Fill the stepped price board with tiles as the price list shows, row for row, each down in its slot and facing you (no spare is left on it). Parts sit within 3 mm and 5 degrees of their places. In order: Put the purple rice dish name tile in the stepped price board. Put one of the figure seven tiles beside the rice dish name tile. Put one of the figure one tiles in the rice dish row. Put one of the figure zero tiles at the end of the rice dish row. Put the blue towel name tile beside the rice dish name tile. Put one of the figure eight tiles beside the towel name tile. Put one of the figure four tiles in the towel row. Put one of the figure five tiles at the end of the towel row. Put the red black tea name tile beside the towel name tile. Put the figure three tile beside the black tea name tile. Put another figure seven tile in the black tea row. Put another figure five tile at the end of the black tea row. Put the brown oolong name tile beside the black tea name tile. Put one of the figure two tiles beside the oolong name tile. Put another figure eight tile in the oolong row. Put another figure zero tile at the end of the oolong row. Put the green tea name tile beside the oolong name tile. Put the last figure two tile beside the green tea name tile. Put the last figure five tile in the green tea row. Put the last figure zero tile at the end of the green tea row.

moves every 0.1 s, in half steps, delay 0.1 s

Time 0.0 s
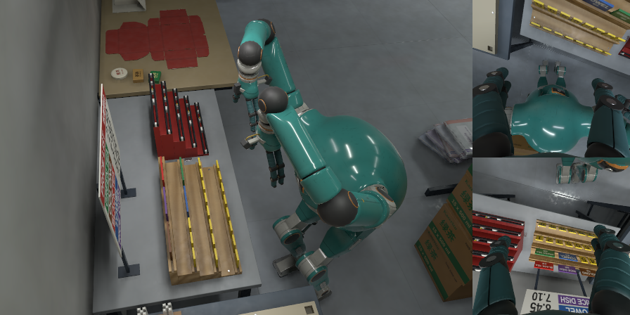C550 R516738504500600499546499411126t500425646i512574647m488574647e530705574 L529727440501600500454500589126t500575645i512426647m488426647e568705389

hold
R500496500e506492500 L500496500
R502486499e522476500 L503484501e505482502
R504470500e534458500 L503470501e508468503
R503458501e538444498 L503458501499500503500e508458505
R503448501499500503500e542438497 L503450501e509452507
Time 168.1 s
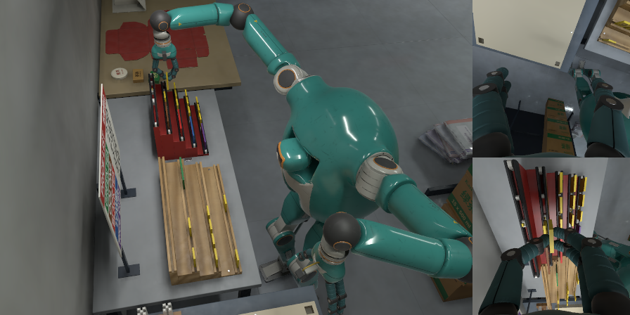C550 R441756573500600499598500519000t500491645i512509646m488509646e512704596 L558732353500600500457500590126t500575645i512426647m488426647e628695351

R484550525
R493556509
R499544503
R500526500
R499512498
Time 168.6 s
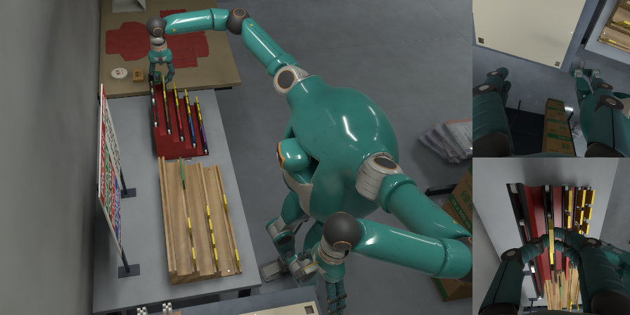C550 R436767580500600500598500519000t500491645i512509646m488509646e510708595 L558732353501600500457500590126t500575645i512426647m488426647e628695351

hold
hold
hold
R500502500500498500500
R500506500500496500500
R497512499500496500500
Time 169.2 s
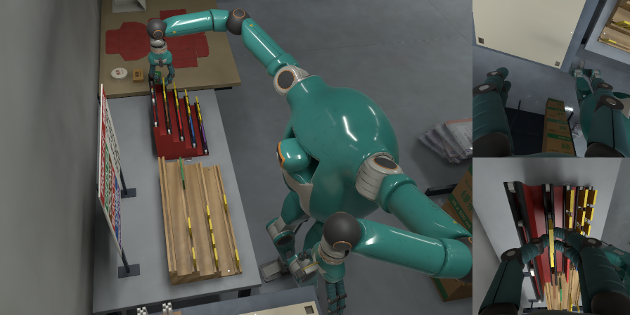C550 R436769580500600500598500520000t500491645i512509646m488509646e510709595 L558732353501600500457500590126t500575645i512426647m488426647e628695351

R497512499
R500510500
R500510500
R500510500e499494498
R500510500
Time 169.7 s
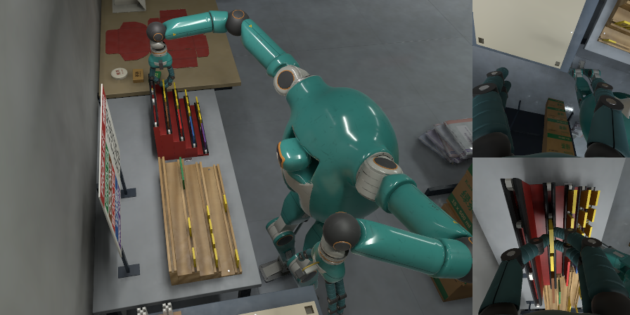C550 R436772579500600500598500522000t500491645i512509646m488509646e509709595 L558732353501600500457500590126t500575645i512426647m488426647e628695351

R499510498
R499510498
R497512499
R497512499
hold
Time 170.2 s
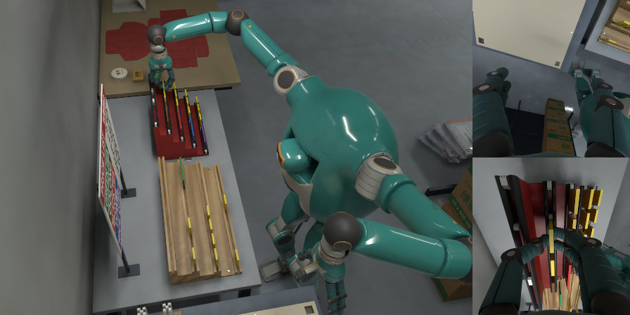C550 R436775579500600500598500522000t500491645i512509646m488509646e509710595 L558732353500600500457500590126t500575645i512426647m488426647e628695351

R500508500
hold
hold
R498502501
hold
hold
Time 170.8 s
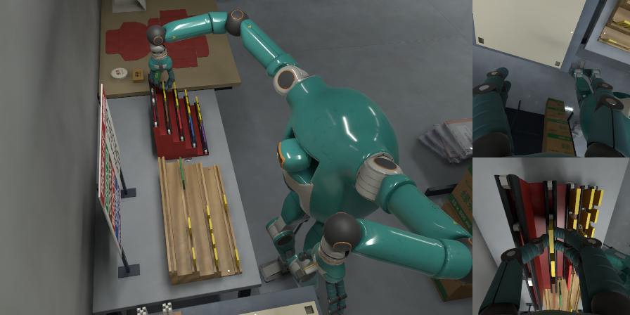C550 R436775579500600500598500522000t500491645i512509646m488509646e508710595 L558732353501600500457500590126t500575645i512426647m488426647e628695351

hold
R500500500
hold
hold
hold
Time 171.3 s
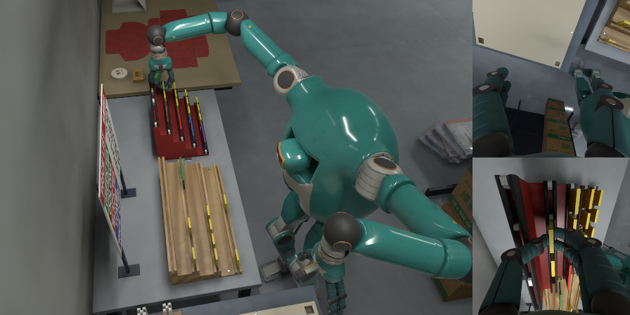C550 R436775579500600500598500522000t500491645i512509646m488509646e509710595 L558732353500600500457500590126t500575645i512426647m488426647e628695351

hold
Rt500508497i500493497m500493497
Rt500501500i500499500m500499500
Rt500499500i500502500m500502500
Rt500498500i500503500m500503500
Rt500497499i500504499m500504499
Rt500493500i500507500m500507500
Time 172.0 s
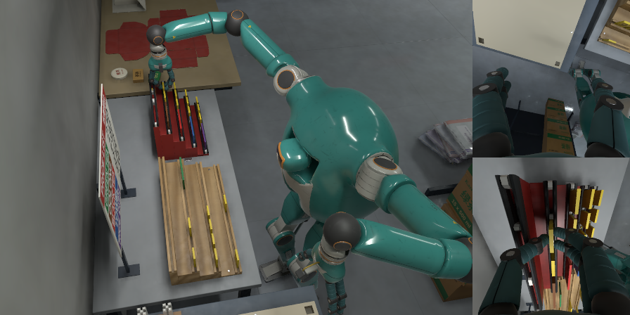C550 R436775579500600500598500522006t500489646i512512646m488511647e509710595 L558732353500600500457500590126t500575645i512426647m488426647e628695351

Ri500505500
Rt500495500
hold
Rt500499500
hold
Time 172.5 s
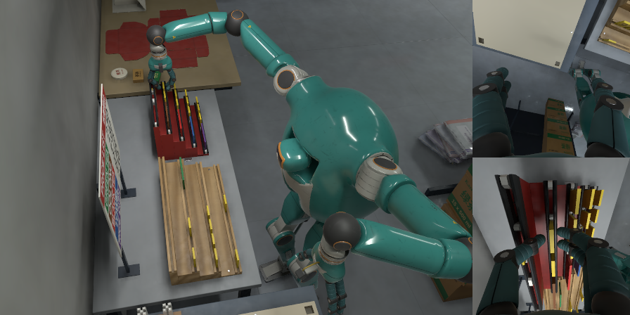C550 R436775579500600500598500522018t500482645i512517646m488518647e509710595 L558732353500600500457500590126t500575645i512426647m488426647e628695351

hold
R500490500
R502474499
R503452492
R508436482
